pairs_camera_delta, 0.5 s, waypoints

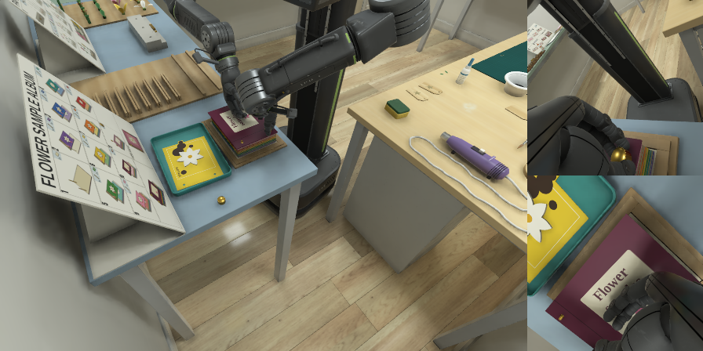R -58 -175 773, 49 79 -37, -12 48 87, 18, tips 13 24 104, 20 55 105, 5 55 105, -8 34 56, -18 33 50. L 13 -126 767, -1 64 77, -20 75 -63, 10, tips 15 -27 104, 20 -48 105, 5 -50 104, -9 -36 47, -18 -35 43. Base. Camera 1368, 1 -64 -77

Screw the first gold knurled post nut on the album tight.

R: position x=-1 y=+3 z=+3 rotation rx=-0.5 ry=+0.2 rz=-0.1 grip=+4 thumb thumb_x=+0 thumb_y=+0 thumb_z=+0 middle middle_x=+0 middle_y=+8 middle_z=+1 little little_x=+0 little_y=+0 little_z=+0 | L: position x=-1 y=+1 z=+0 rotation rx=+0.2 ry=-24.1 rz=-29.8 grip=+9 thumb thumb_x=-2 thumb_y=+5 thumb_z=+0 index index_x=+0 index_y=-7 index_z=+0 middle middle_x=+0 middle_y=-7 middle_z=+1 ring ring_x=+0 ring_y=+1 ring_z=+0 little little_x=+0 little_y=+0 little_z=+1 | base forward=+0 left=+0 turn_left=+0.0
